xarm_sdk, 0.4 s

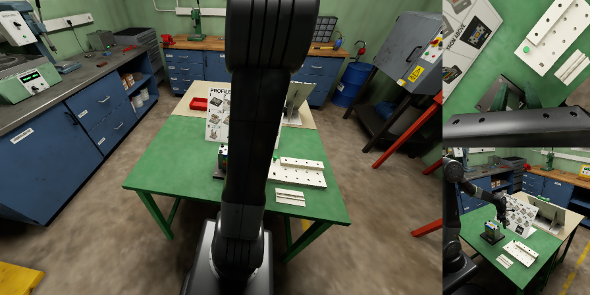R 477 -65 1033, 11 -11 -99, -71 -71 0, 30. Base. Camera -89 15 1538, 70 13 -70, 18 -98 0
arm.set_servo_cartesian([476.8, -65.2, 1033.0, 180.0, -9.2, -44.9])
arm.set_gripper_position(230)
base.move(0.0, 0.0, 0.0)

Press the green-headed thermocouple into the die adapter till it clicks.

arm.set_servo_cartesian([496.5, -128.3, 989.6, 179.9, -13.2, -9.9])
